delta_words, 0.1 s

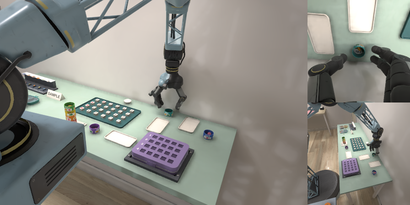R 112 486 981, 4 100 6, -90 1 44, 66, tips 0 -45 176, 30 43 178, 0 44 178, -30 125 157. Camera 552, 3 44 90, 100 -6 0

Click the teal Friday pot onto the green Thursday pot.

R down 7 close 4t500503500i500497500m500497500r500500500
